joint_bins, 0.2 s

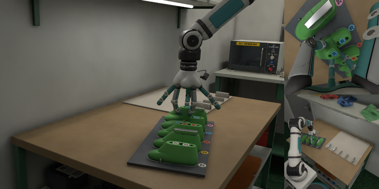R joints -37 45 86 0 48 -70, 547 366 87, 0 0 -100, -29 96 0, 43, tips 0 -30 146, 113 -37 129, 16 24 147, -17 24 146, -105 -35 136. Torso joints 743. Base. Camera 136 1314 385, 52 -82 -23, -84 -54 3

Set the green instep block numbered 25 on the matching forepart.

128 128 130 128 125 128 44 128 128 128 128 128 128 128 128 128 128 128 128 128 128 128 128 128 128 128
